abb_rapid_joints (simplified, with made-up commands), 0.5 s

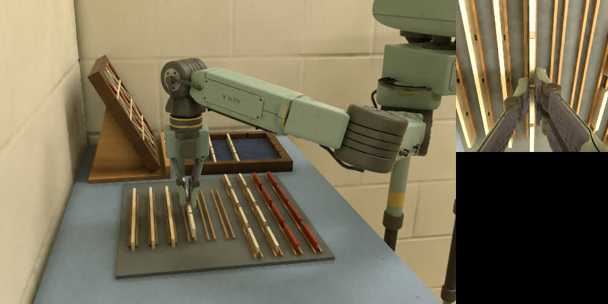R joints -47 101 79 102 77 99 44, 714 -44 870, 0 0 -100, -98 19 0, 5. Torso joints 561. Base. Camera 956 851 1281, -33 -89 -32, -94 34 0
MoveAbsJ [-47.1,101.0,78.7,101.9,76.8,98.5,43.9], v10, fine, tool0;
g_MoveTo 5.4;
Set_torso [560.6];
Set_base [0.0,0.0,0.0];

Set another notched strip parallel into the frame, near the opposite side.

MoveAbsJ [-41.9,106.1,73.6,109.3,69.2,99.5,29.7], v300, fine, tool0;
g_MoveTo 0.0;
